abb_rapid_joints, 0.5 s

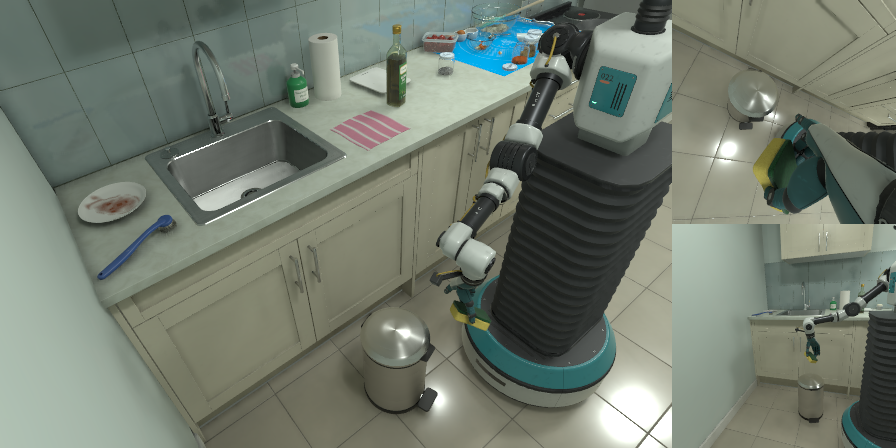R joints 47 -14 34 164 92 -58, 529 14 729, 6 44 -90, -37 -83 -43, 83, tips 19 14 125, 27 145 96, 4 78 126, -12 76 122, -28 99 105. Torso joints 355. Camera 1180 429 1709, -40 -63 -66, -80 59 -8
MoveAbsJ [46.6,-13.8,34.4,163.7,91.5,-57.7], vmax, fine, tool0;
g_MoveTo 82.7;
Set_thumb [18.6,13.9,124.8];
Set_index [26.8,144.6,95.9];
Set_middle [3.8,78.5,125.9];
Set_ring [-12.5,76.4,122.2];
Set_little [-28.3,99.1,105.1];
Set_torso [355.2];

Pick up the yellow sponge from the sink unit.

MoveAbsJ [45.2,-14.1,39.1,163.0,93.2,-58.4], vmax, fine, tool0;
g_MoveTo 67.5;
Set_thumb [17.9,18.1,124.3];
Set_index [26.8,145.6,94.6];
Set_middle [4.0,75.4,125.4];
Set_ring [-12.4,75.4,122.1];
Set_little [-28.2,99.1,105.5];
Set_torso [310.9];
